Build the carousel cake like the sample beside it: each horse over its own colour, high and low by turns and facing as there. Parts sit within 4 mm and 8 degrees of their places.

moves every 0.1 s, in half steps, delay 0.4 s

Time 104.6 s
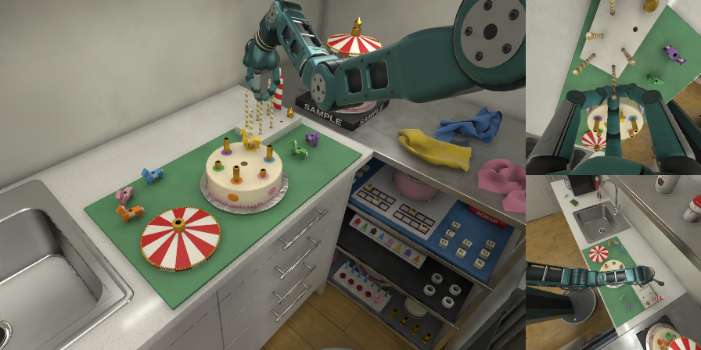C542 R502622470500600500572500431000t500491652i510506652m497502650e538575397

R483428466500484500500t500503501i498499502m498501504
R489464476t500503501
Rt500505500i497498501
Rt500510495i489494494m507496496
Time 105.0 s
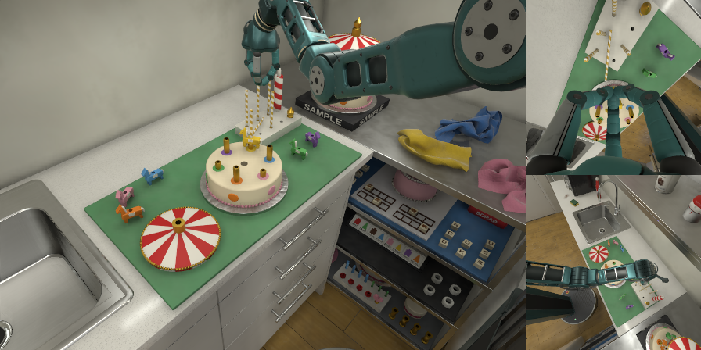C542 R501610469500600500574500432000t500492651i508505651m498501649e537572399

Rt500511495i488493493m509495495
Rt500508497i493496496m505497498
Rt500507497m504498498
R498502503t500504497i496498497m502499498
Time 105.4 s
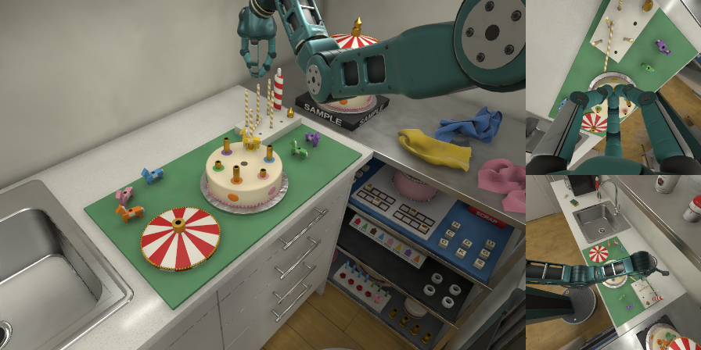C542 R499600465500600500578500438000t500490655i509505654m496502653e535571399

R494508511502500501500t500496498i502501498m495503499
R489522524506504502500t500490498i508505499m488507500
R483534538510508503500t500490499i509505500m487507501
R477544548513510503500m491505501
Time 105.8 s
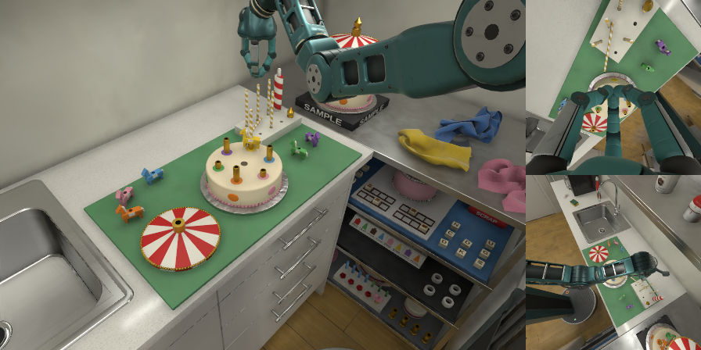C542 R499601465500600500578500438000t500491655i508505654m496503653e535571399

R474548556516510505500i503502500
R478544551513508506500
R483532538510506503500
R489518524506504502500t500501500m501500500
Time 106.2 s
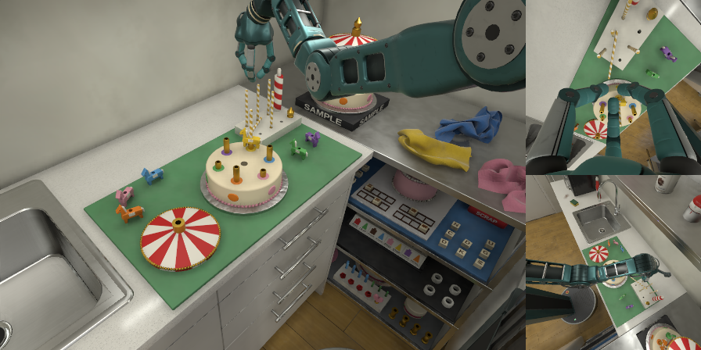C542 R496606471499600504576504435019t500481652i515509653m485509652e535570399

R493512512
hold
R499502502502500501500
R500500500
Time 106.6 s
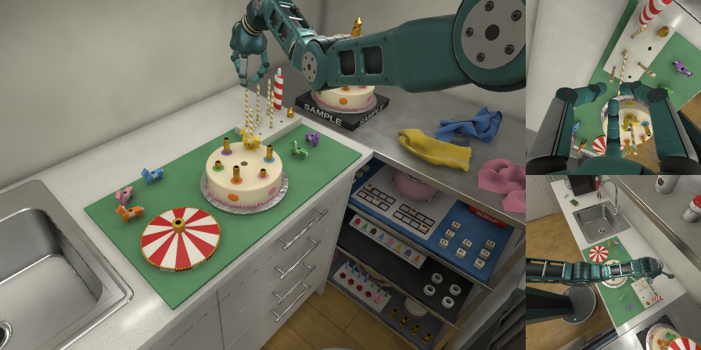C542 R492613480497599512573510432023t500480653i517510652m482510653e533566401

hold
hold
R500510500
R497522500
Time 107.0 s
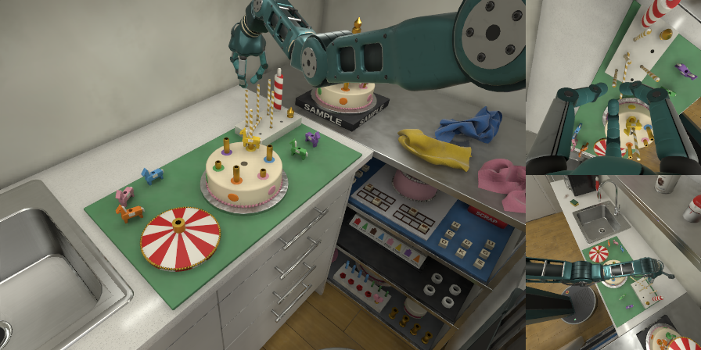C542 R491615481496599513572512431022t500481653i517510652m483510653e533565401

R497538500
R497550500t500501500i499499500m501499500
R498546499t500505500i496498500m505497500
R500532500t500505500
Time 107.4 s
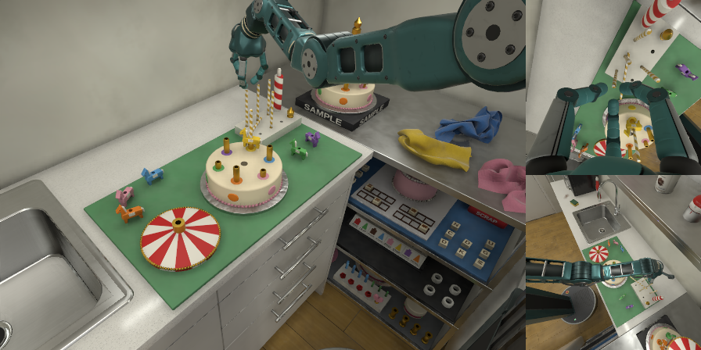C542 R491616481496599513572512431022t500481653i517510652m483510653e533565401

R499514502t500505500i496497500m505497500
R500504500t500505500i495497500m505497500
Rt500505500m505497500
Rt500505500i495497500m505497500
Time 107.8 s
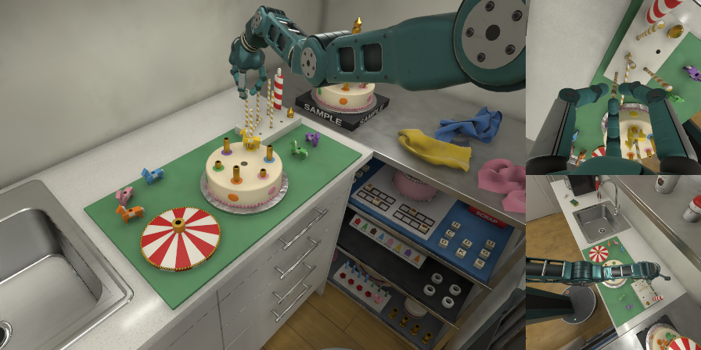C542 R491624481496599513572512431017t500484653i515509653m486508653e533565401

Rt500501499i498499499m502499499
Rt500504497i494497496m506497496
Rt500506497i492495495m508495495
Ri493496496
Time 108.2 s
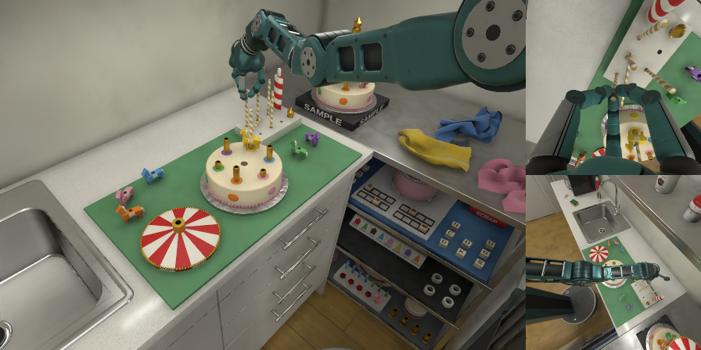C542 R491626481496599513572512431006t500489653i511506653m490506653e532565401

R500496500t500509495i488493493m512493492
R500486500t500517490i478487485m522487484
R500474500t500525483i469482473m531482472
R500462500i468482473
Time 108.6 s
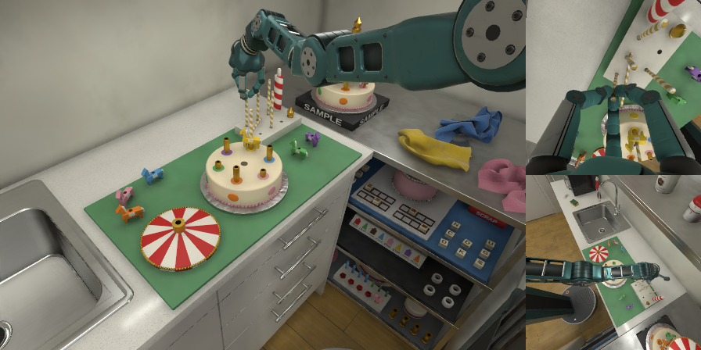C542 R491626481496599513572512431004t500490652i510506652m492505653e532565401

R498452499
R499444494500498500500m530483474
R495436483500494500500
R491432460498488499500
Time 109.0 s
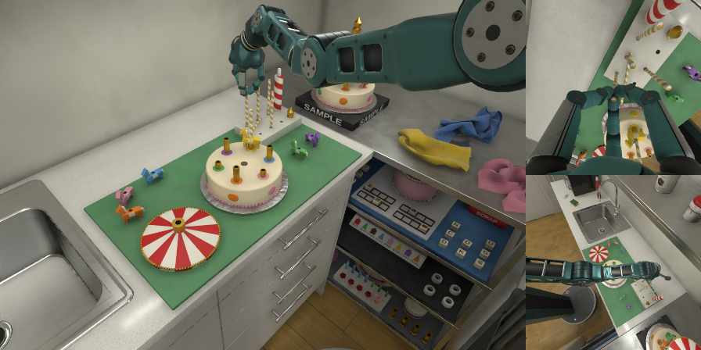C542 R491622481496599513572512432001t500492651i509505652m493504652e533565401

R484430436497482498500
R478438409497476498500
R473446389497472498500
R470460377497468498500
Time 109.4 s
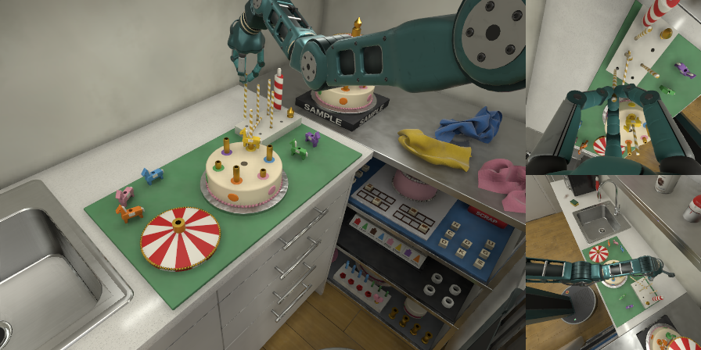C542 R490610479495599513574512433001t500492651i509505652m493504651e533566401

R468468373496468499500
R469476371496470499500
R469482371496470499500
R470492377497470498500
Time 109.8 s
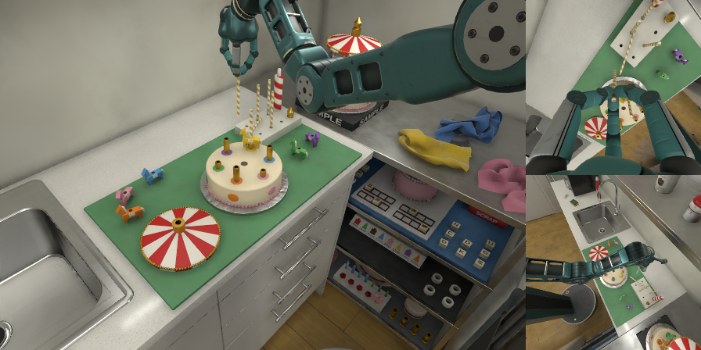C542 R487599463495599512583511445001t500492651i509505652m493504651e531574394

R471504388497474498500
R477520413496484499500
R485530442496492499500
R492528471
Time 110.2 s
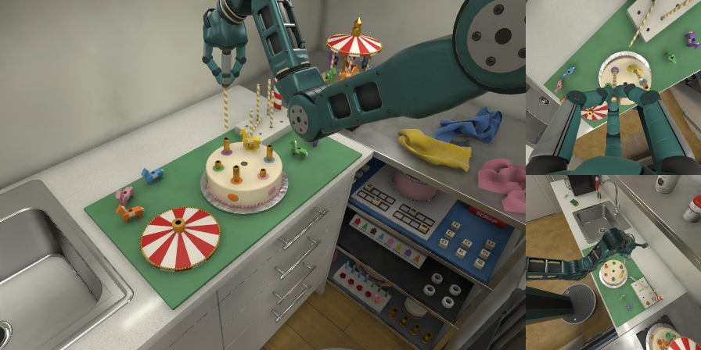C542 R480594437493599510593510464001t500492651i509505652m493504651e528583385

R497520490
R500514500
R500512503
R500508500i468481472m530484474
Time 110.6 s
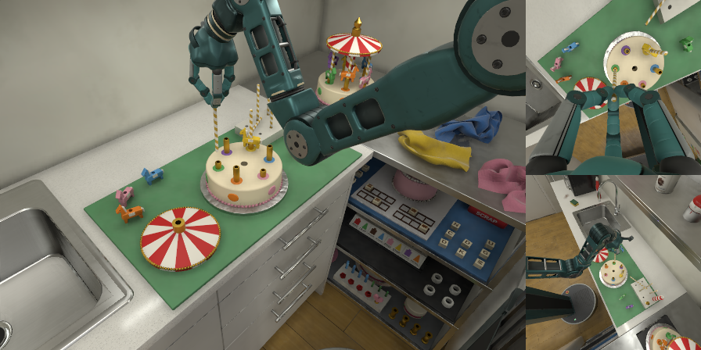C542 R476597418493600507597508476001t500492651i509505652m493504651e526589376

R500504500
hold
hold
R503504500
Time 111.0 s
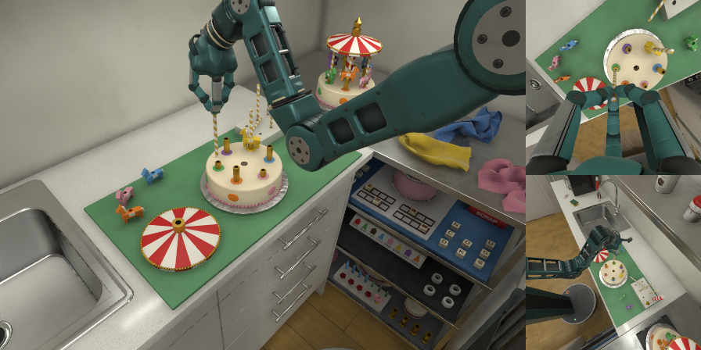C542 R476600418493600507597508476001t500492651i509505652m493504651e527591374

R504510498
R504514498m530484475
R502516497
R501514498m530484475
R500514500m530484475
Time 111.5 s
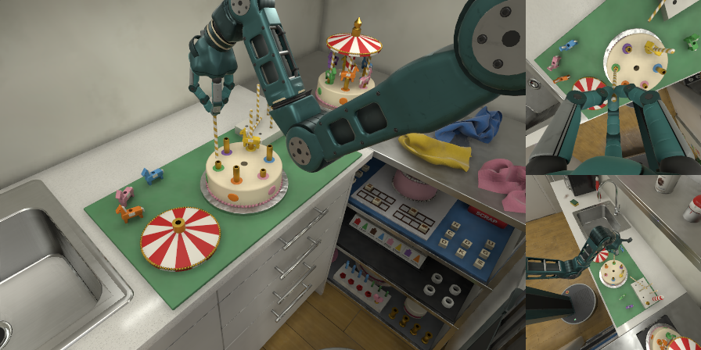C542 R476601418493600507597508476001t500492651i509505652m493504651e527591374

R499516502m530484475
R500520500m530484475
R500520500m530484475
R501518498m530484475
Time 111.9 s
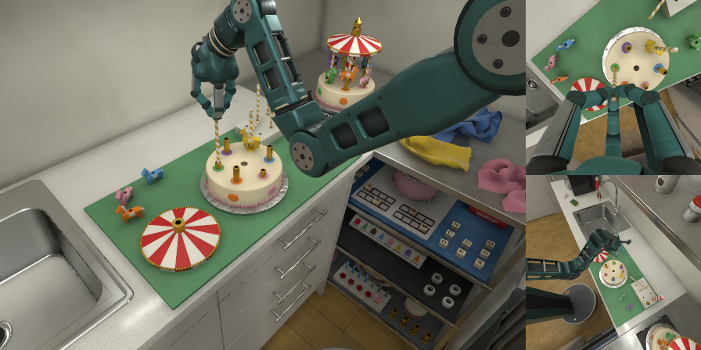C542 R476604417493600507597508476001t500492651i509505652m493504651e528593373

R500516500m530484475
R498518499m530484475
R497524500m530484475
R496530499500498497500m530484475
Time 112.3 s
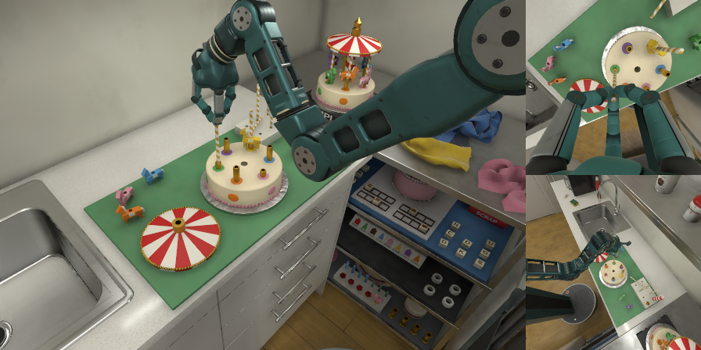C542 R476607418493600507597508476001t500492651i509505652m493504651e530594371

R497528500m530485475
R497524500500500497500t501523484m530485475
R497516500t501523484i468481471m530485475
R497510500t501523484m530485475
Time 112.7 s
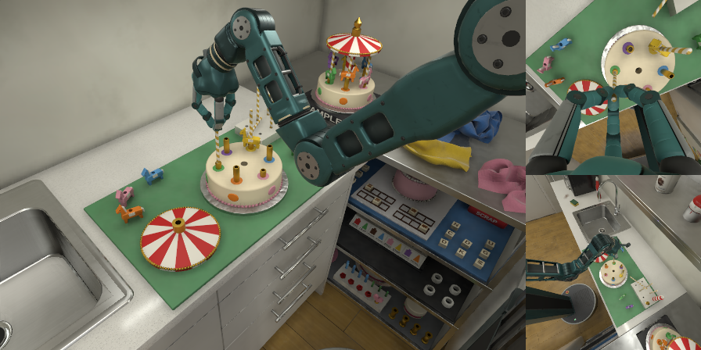C542 R476611417493600507597508476001t500492651i509505652m493504651e531596370

R500506500t501523484m530485475
R500504500t501523484m530485475
R500502500t501523484m530485475
R500502500t501523484m530485475
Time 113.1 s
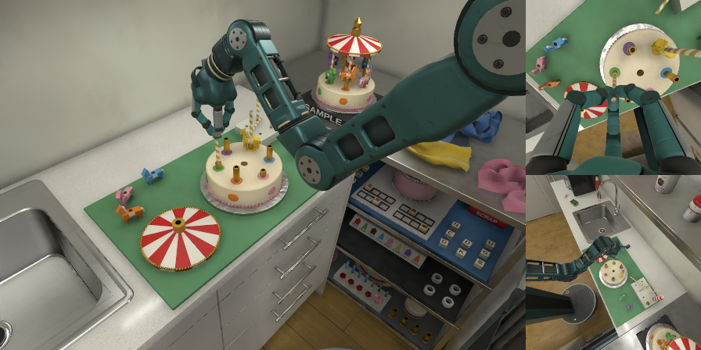C542 R475616418495600506597506476001t500492651i509505652m493504651e531597368

Rt501523484m530485475
R500502500t501523484m530485475
Rt501523484m530485475
Rt501523484m530485475
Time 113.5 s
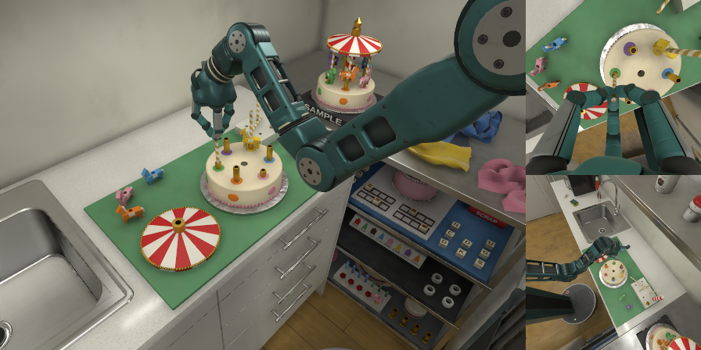C542 R475617418495600506597506476001t500492651i509505652m493504651e531597368

Rt501518489i475485480m524488483
Rt500506497i491494495m509496495
Rt500499500i501500500m499500500
Rt500499500
Rt500499500i501501500m499501500
Rt500498499i501501499m499501499
hold
Rm499501500
R500498500t500498500i502501500m497502500
R500492500t500496501i503502501m495503501
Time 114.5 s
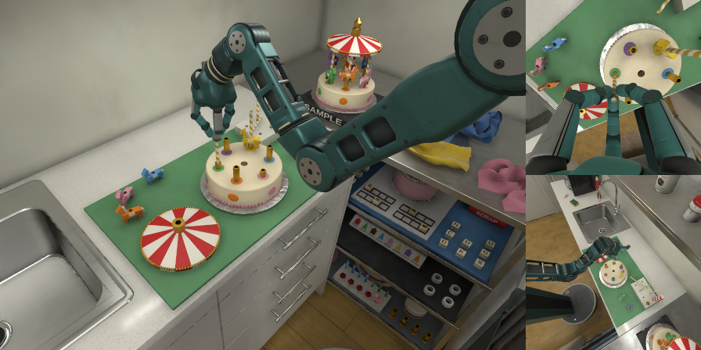C542 R475617418495600506597506476006t500490652i511506652m491505652e531597368

R500484500t500495501
R500470500m497502501
R500458500t500498501
R500456500
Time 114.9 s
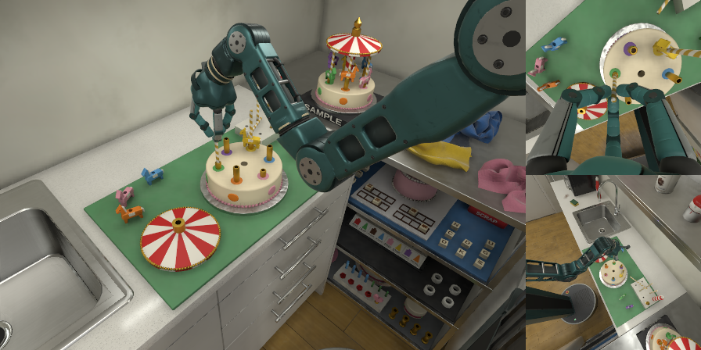C542 R475618418495600506597506476009t500488651i512507651m490506651e532597368

R500464500
R500478500
hold
hold
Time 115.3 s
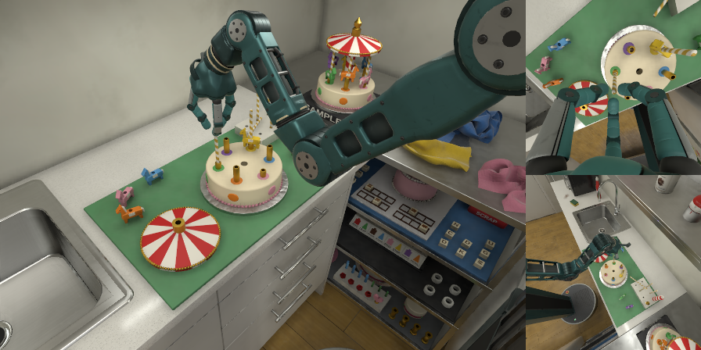C542 R475611418495600506597507476018t500483652i515508652m485509652e530595370

hold
B504500500
B514500500
B525500500
B527500500
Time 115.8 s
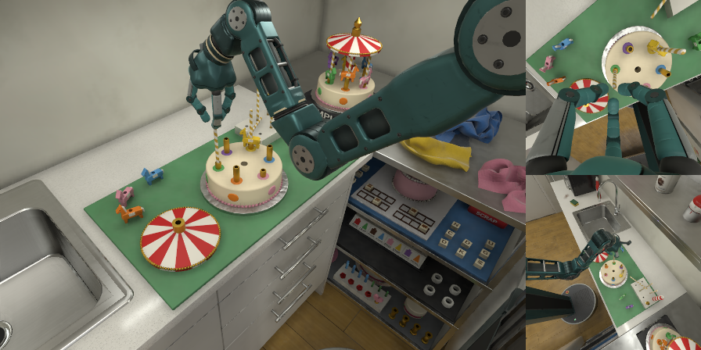C542 R475607418495600506597506476018t500482653i515508652m485509652e528593372

B517500500
hold
hold
hold
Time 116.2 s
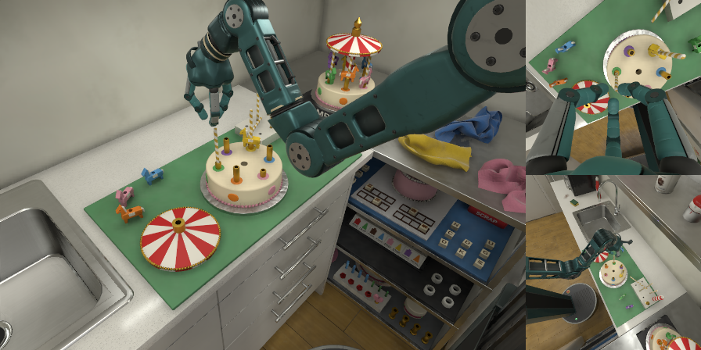C542 R473606420495600507597507476018t500482653i515508652m485509652e525593375

hold
hold
hold
hold
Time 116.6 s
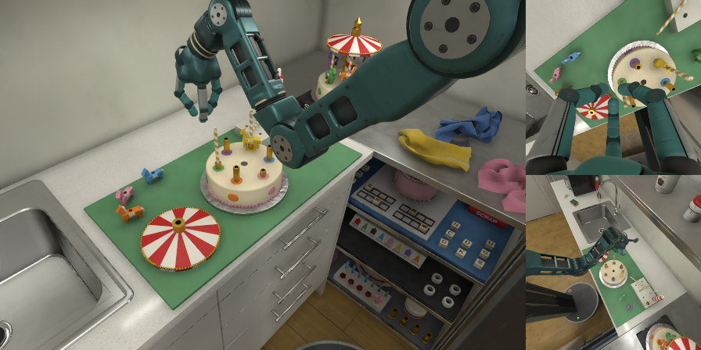C542 R468608425496600506597506476018t500482653i515508652m485509652e522593378

hold
hold
hold
R504500511t500498500i502501500m498501500
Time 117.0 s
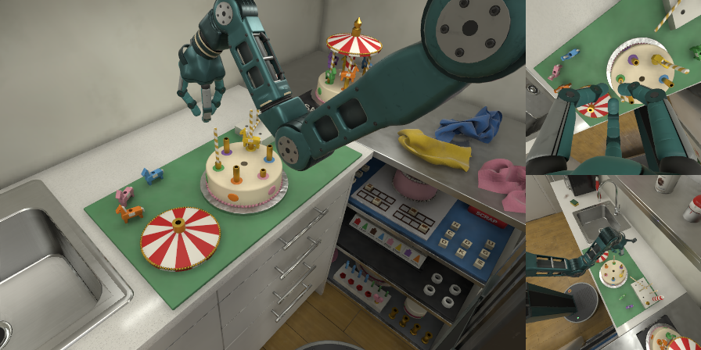C542 R469607424495600507597507476018t500482653i515508652m485509652e522594378

R509506527500504500500
R520508552500512500500
R534508570499520502500
R548506594499532502500
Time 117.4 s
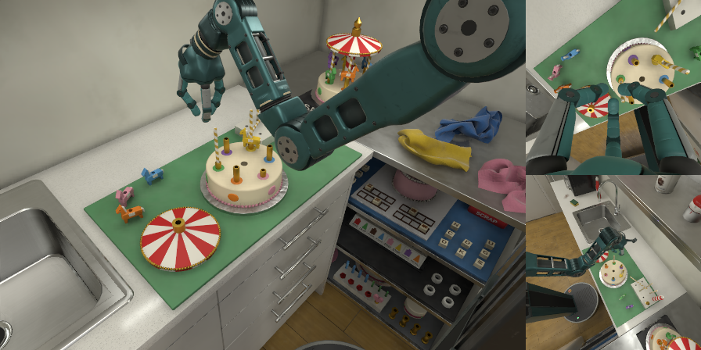C542 R469607424495600506597506476018t500482653i515508652m485509652e522593378

R556510610498542503500
R558512620498548503500
R559514623499548502500
R559512623499548502500
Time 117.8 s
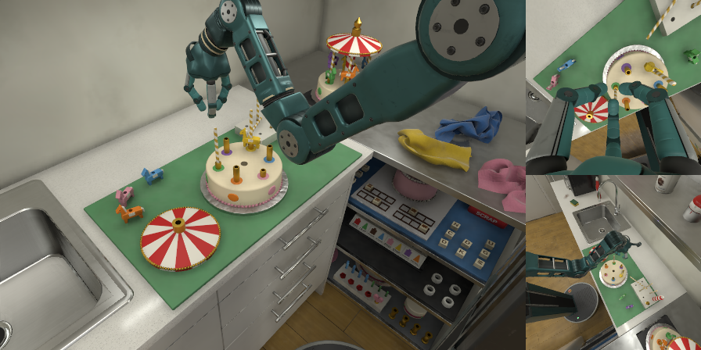C542 R472608431495600507596506471022t500481653i516509652m483510652e524592382

R559512623500548503500
R556510616502546501500
R553510608502542501500
R542508586502530501500
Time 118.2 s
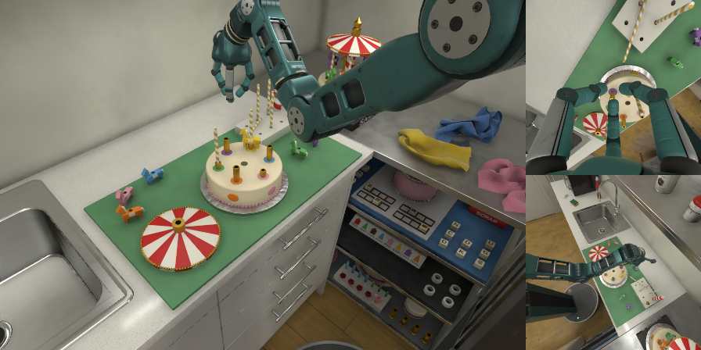C542 R483610453495600505583507445022t500480653i516510652m483510652e528586392

R530506565502516501500
R517502539
R510500520
R502500507
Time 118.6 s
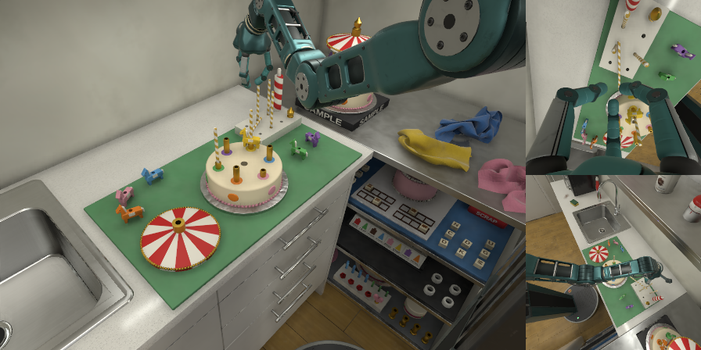C542 R496613480496600505558507419022t500480653i516510652m483510652e531575403

hold
hold
hold
hold
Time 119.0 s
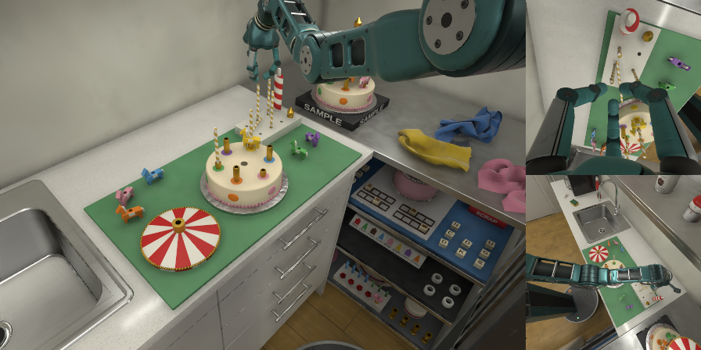C542 R501614490496600506552507415022t500480653i516510652m483510652e533567409

hold
R498502499500502500500
hold
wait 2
R499506502
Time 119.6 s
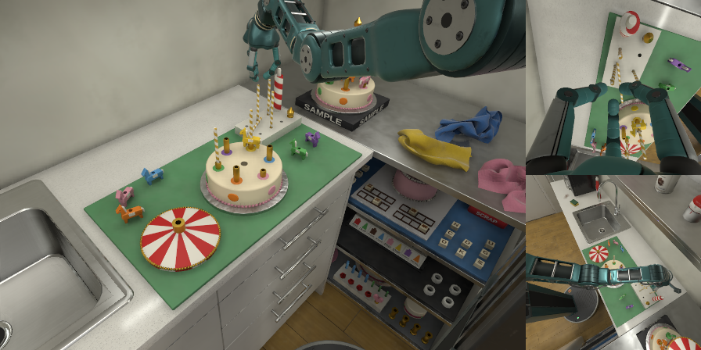C542 R500614490496600506552507415022t500480653i516510652m483510652e533567409

R499516504
R499530504498498499500
R499542504
R499542504
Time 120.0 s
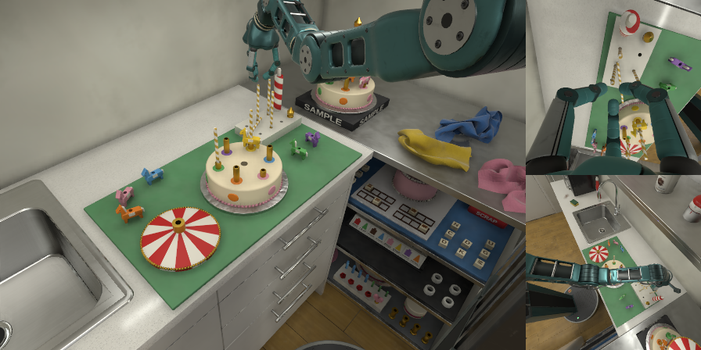C542 R500614490496600506551507414022t500480653i516510652m483510652e533567409

R499536502t500503500i498499500m502499500
R500524500t500505500i496498500m504497500
R498514499t500505500
R500506500t500505500i496498500m505497500
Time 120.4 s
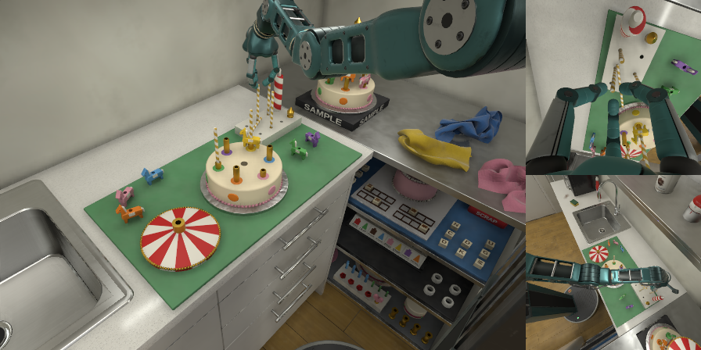C542 R500620491497600505552506415022t500480653i516510652m483510652e532565410

Rt500505500i496498500m505497500
Rt500505500i496498500m505497500
Rt500505500i496497500m505497500
Rt500501499i499499499m501499499
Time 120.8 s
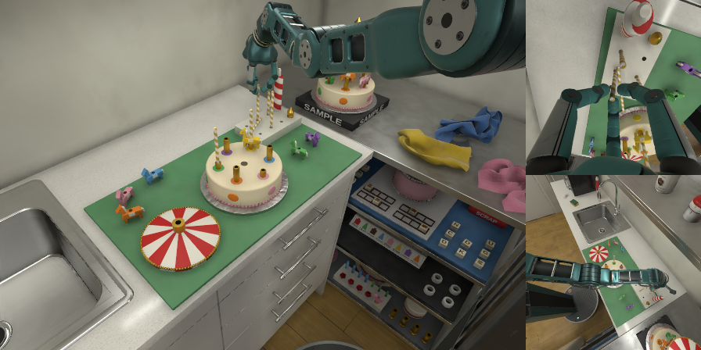C542 R500626491497600505552506415013t500486653i513508652m487508653e532565410

Rt500504498i495497497m505497497
R498498499t500508495i489494493m511494493
R500490500t500516491i480488487m520488486
R500478500t500524484i471483476m530483475
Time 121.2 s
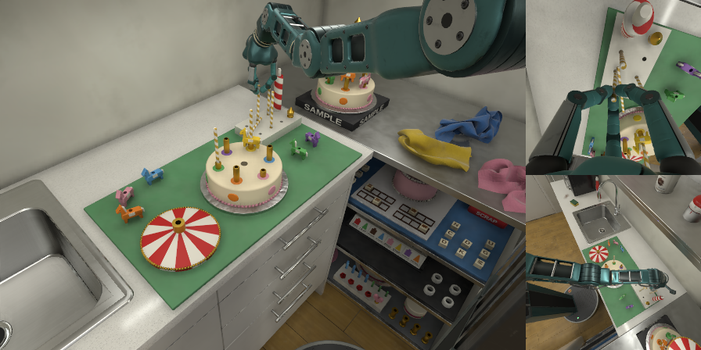C542 R500626491497600506552507415005t500490653i510506653m491505653e532565410

R500466500t500525483i469482473m531482472
R498458499
R496456492m530483473
R492456481500498500500m530483474
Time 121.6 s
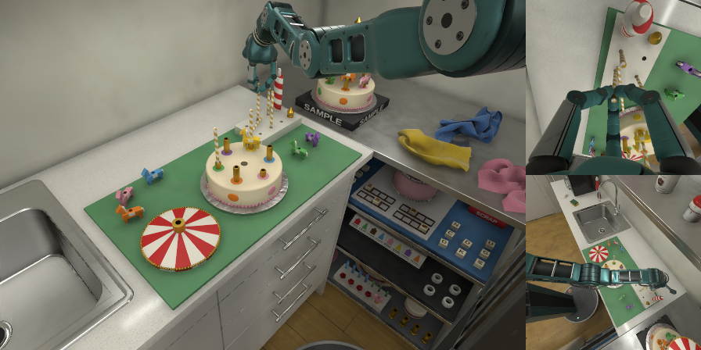C542 R500624491497600505552506415002t500492652i509505652m492504652e532565410

R483456456500490500500
R476452433498482499500
R468450411498474499500
R462448396498470499500
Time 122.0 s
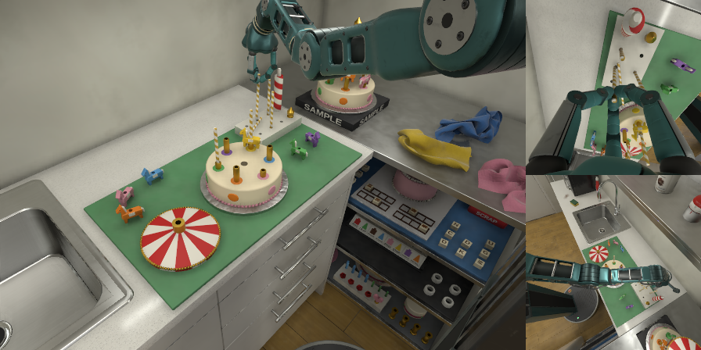C542 R500617490496600506552507415001t500492651i509505652m493504651e532566410

R460450389497466498500
R460452389497466498500
R459452391497466498500
R459456391496468499500
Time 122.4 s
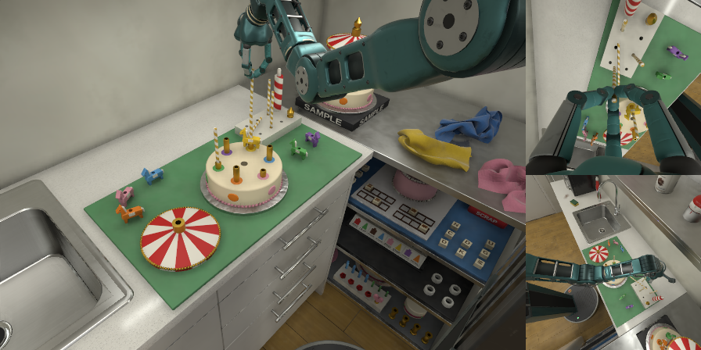C542 R494606476496600505563507423001t500492651i509505652m493504652e531575404

R462462399496470499500
R467470410496476499500
R475484432498484499500
R482496452
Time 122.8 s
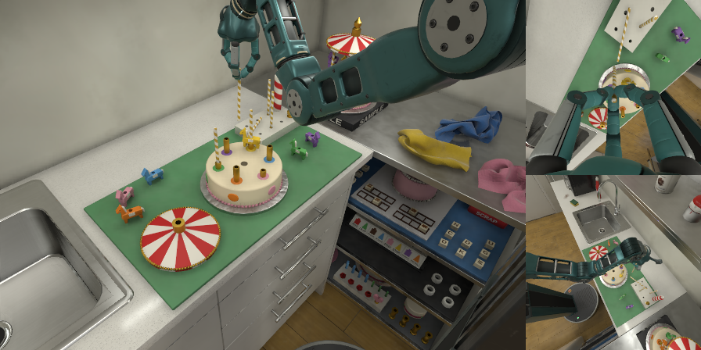C542 R487598456496600504578506437001t500492651i509505652m493504652e527582396

R490506474
R495510491497500500500
R498510499
R500510503
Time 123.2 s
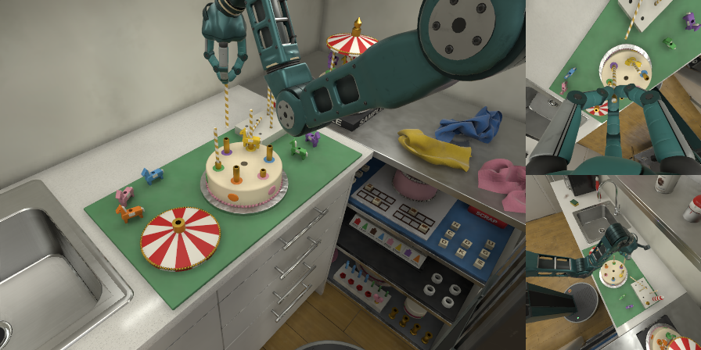C542 R481591436496600503587505452001t500492651i509505652m493504652e522584391

hold
R500504500
hold
hold
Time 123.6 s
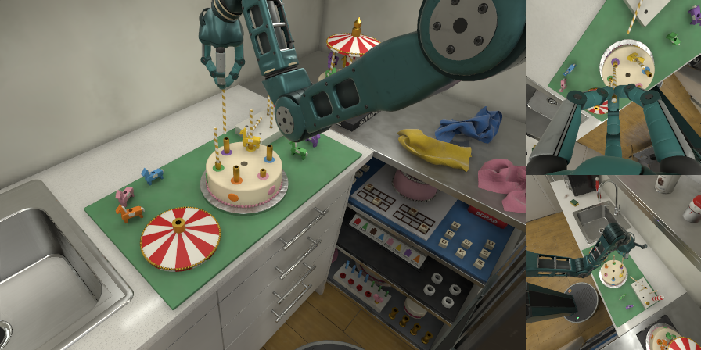C542 R480593434496600502587504452001t500492651i509505652m493504652e522586389

hold
R502504497
R505510497
R504514498
R503516500i469482473m531484474
